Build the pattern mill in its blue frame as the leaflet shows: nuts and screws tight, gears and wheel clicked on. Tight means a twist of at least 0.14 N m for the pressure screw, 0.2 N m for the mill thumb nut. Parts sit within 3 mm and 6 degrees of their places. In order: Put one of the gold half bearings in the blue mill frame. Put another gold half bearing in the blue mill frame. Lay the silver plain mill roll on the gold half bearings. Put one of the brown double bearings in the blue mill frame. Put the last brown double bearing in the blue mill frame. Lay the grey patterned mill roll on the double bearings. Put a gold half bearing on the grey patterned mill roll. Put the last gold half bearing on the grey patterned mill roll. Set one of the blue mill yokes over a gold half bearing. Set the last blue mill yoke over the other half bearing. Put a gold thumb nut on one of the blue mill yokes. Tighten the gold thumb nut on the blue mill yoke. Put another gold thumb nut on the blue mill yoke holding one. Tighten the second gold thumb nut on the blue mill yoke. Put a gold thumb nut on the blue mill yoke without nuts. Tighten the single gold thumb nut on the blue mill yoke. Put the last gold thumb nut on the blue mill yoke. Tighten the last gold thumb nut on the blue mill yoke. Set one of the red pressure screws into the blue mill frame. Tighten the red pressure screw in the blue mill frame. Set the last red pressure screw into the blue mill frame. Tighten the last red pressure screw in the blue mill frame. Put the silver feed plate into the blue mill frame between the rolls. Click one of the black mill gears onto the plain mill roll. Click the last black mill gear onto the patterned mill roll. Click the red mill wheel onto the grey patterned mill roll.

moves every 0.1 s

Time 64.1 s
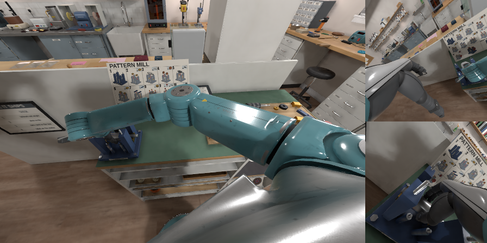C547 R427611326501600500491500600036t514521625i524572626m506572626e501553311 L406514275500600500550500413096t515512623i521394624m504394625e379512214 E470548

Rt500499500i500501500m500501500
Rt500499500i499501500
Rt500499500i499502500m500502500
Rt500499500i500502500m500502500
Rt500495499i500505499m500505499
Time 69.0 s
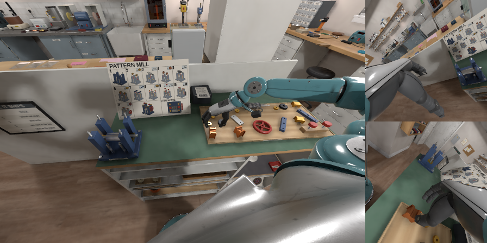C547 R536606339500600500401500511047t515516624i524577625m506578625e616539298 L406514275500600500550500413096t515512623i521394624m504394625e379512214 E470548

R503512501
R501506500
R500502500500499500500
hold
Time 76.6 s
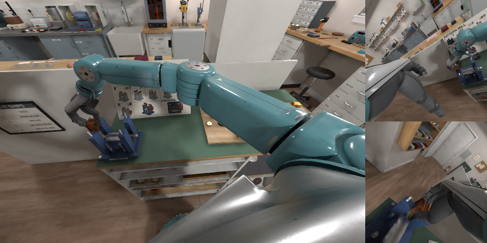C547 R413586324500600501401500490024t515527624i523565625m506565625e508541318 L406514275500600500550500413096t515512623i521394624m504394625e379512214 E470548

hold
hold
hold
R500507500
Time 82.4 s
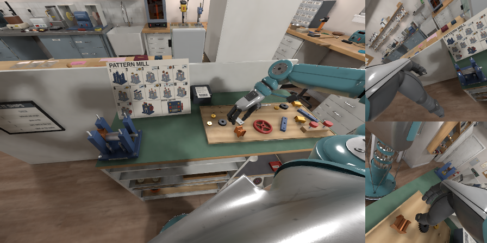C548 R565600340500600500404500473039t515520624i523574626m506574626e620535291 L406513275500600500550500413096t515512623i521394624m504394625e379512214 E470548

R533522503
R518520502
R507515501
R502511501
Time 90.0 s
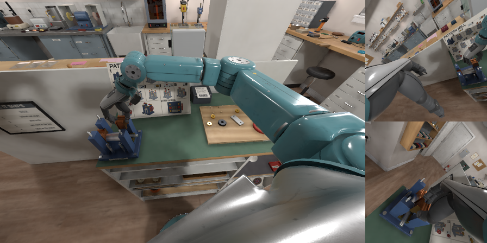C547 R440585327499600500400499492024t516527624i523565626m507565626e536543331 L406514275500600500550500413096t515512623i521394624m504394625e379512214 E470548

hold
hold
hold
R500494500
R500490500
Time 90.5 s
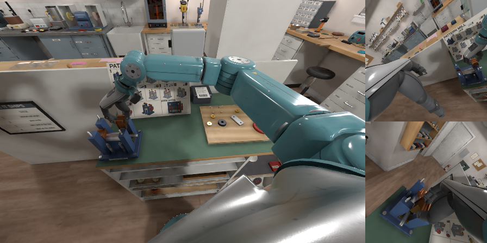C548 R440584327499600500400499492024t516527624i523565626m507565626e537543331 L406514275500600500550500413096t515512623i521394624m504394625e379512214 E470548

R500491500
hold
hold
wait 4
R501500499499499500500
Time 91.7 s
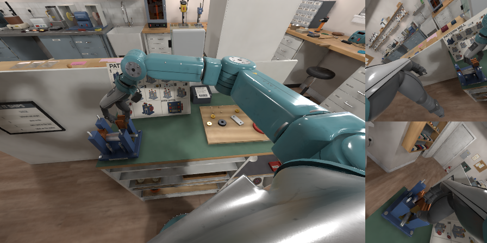C547 R441584327499600498401499489024t516527624i523565626m507565626e537543331 L406514275500600500550500413096t515512623i521394624m504394625e379512214 E470548

R498502501
R498501500
R499500500
R499500501t501523493
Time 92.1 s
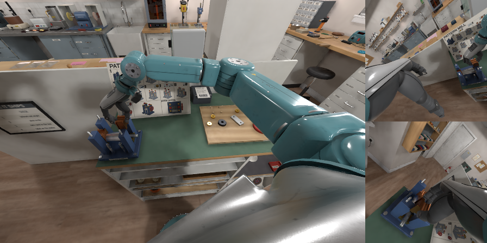C547 R440585327499600498401499489024t516527624i523565626m507565626e536544331 L406514275500600500550500413096t515512623i521394624m504394625e379512214 E470548

R500501500
R501502499
R501503499
R500502500
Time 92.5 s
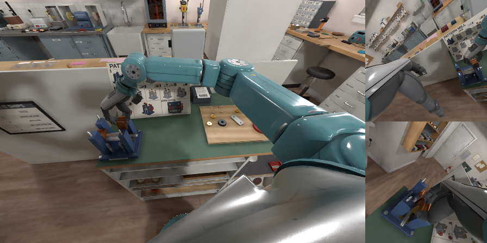C547 R441586327499600498401499489024t515527624i523565626m507565626e536544331 L406514275500600500550500413096t515512623i521394624m504394625e379512214 E470548

hold
hold
hold
R500507500
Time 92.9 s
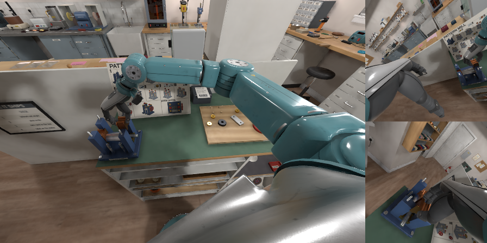C547 R440587327499600498401499489024t515527624i523565626m507565626e536545331 L406514275500600500550500413096t515512623i521394624m504394625e379512214 E470548

R500517500501500500500
R501526500
R501529500
R501526500
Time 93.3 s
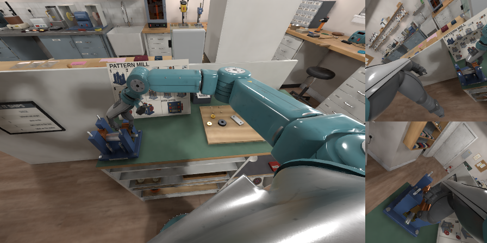C547 R441598327499600499401499489024t515527624i523565626m507565626e537550330 L406514275500600500550500413096t515512623i521394624m504394625e379512214 E470548

R501520499
R501513500
R501509500e500501500
R500504500
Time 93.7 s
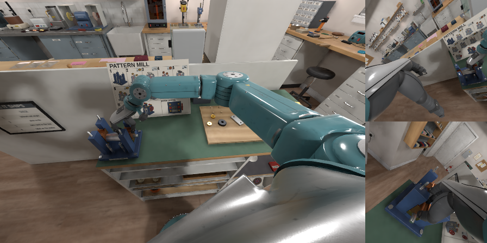C547 R441603327499600499401499489024t515527624i523565626m507566625e537553330 L406514275500600500550500413096t515512623i521394624m504394625e379512214 E470548

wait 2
R501501500t501512497i499493498m500495498
Rt500501500i500499500m500499500
Rt500499500i500501500m500501500
Rt500499500i500501500m500502500
R500501500t500498500i500502500m500502500
Rt500497500i500503500m500503500
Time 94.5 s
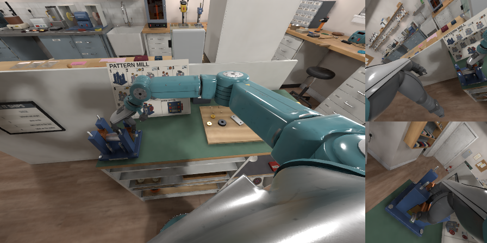C547 R441603327499600499401499489029t515524624i523568626m507568626e537552330 L406514275500600500550500413096t515512623i521394624m504394625e379512214 E470548

Rt500495500i500506500m500506500
Rt500497500i500506499m500506500
Ri500505499m500505500
R500500500i500502499
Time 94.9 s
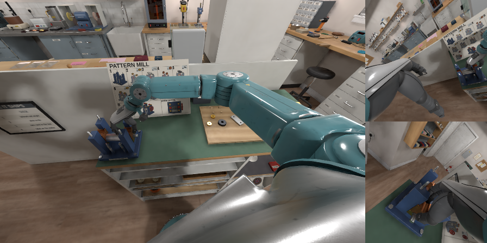C547 R441604327499600499401499489038t515521624i523574625m507573625e537553330 L406514275500600500550500413096t515512623i521394624m504394625e379512214 E470548

Ri500499500
hold
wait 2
R500490500t500494500i500506500m500508500
R500477500t500492500i500507500m500510500
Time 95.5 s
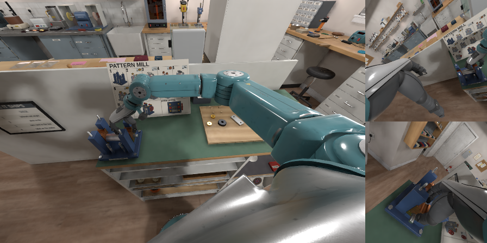C547 R441601327499600499401499489045t515518624i523576625m507579625e537552330 L406514275500600500550500413096t515512623i521394624m504394625e379512214 E470548

R500459501m500506500
R504448502500501500500t500497500m499500500
R522452508500507500500m500498500
R542467515500513500500e543478507
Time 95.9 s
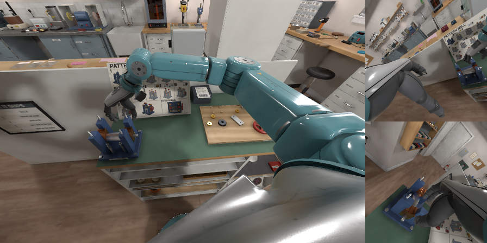C547 R447582329499600499400499495052t515513624i523580625m506581625e541543332 L406514275500600500550500413096t515512623i521394624m504394625e379512214 E470548

R557485521500517500500
R562498524500519499500
R564506524499520499500
R564508524499520499500
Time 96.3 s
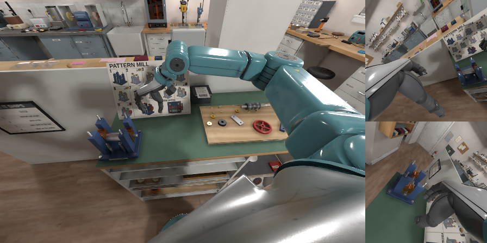C547 R472581339498600499403499523052t515513624i523580625m507581625e566540332 L406514275500600500550500413096t515512623i521394624m504394625e379512214 E470548

R564509524500520499500
R564509524500520499500e555498479
R564510524500520499500e552497475
R564509524500520499500e548498472
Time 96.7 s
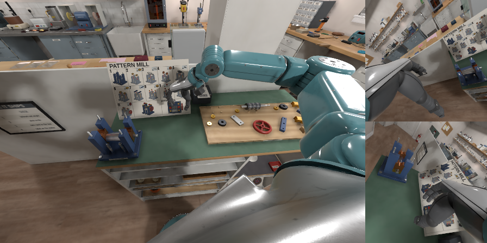C547 R499585349499600500413499550052t515513624i523580625m507581625e590541323 L406514275500600500550500413096t515512623i521394624m504394625e379512214 E470548

R564509524500519499500e543500470
R564509524500519499500e539497469
R564509524500520499500
R563509524500520500500
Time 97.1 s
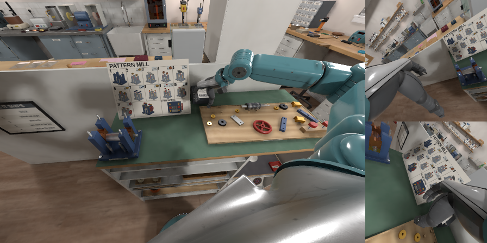C547 R526588359499600500431499573052t515513624i523580625m507581625e607539310 L406514275500600500550500413096t515512623i521394624m504394625e379512214 E470548

R563509525500520500500
R564509525500520499500
R564509524500520499500
R564509524500520499500
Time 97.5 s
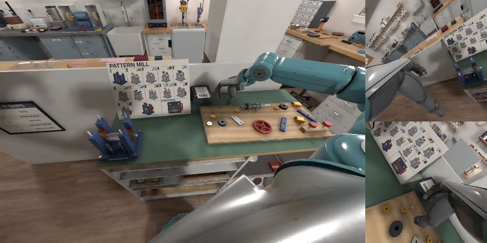C547 R553592370499600500455500589052t515513624i523580625m507581625e616538298 L406514275500600500550500413096t515512623i521394624m504394625e379512214 E470548

R564509524500520499500
R563508524500520499500
R560508523500519499500
R554507521500517499500
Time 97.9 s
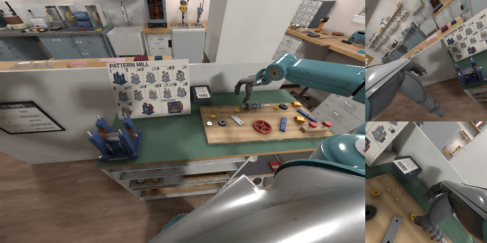C547 R579596379500600499481500598052t515513624i523580625m507581625e619537293 L406514275500600500550500413096t515512623i521394624m504394625e379512214 E470548

R541506516501513500500
R530504511501509500500
R525504509500505499500
R527505510500503499500
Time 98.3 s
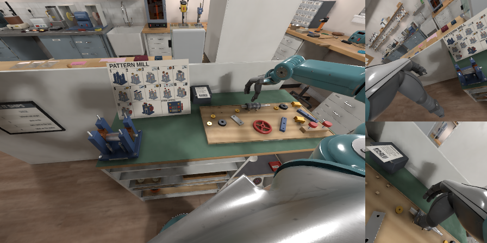C547 R592598384500600500493500600052t515513624i523580625m507581625e619537293 L406514275500600500550500413096t515512623i521394624m504394625e379512214 E470548

R535513514
R542522516
R533526512
R518523507
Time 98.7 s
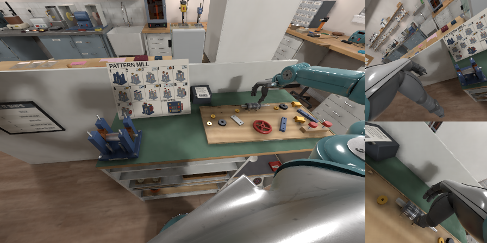C548 R606607390500600500494500600052t515513624i523580625m507581625e617538296 L406514275500600500550500413096t515512623i521394624m504394625e379512214 E470548

R506517502
R502512501
R500507500
hold
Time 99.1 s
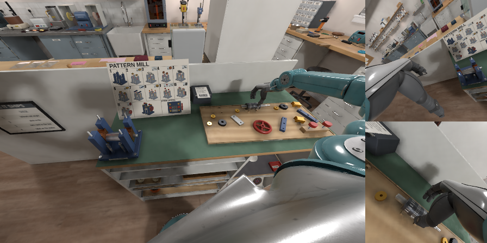C547 R607611390500600500494500600052t515513624i523580625m507581625e616540298 L406514275500600500550500413096t515512623i521394624m504394625e379512214 E470548

hold
hold
hold
R500509500
R500518499
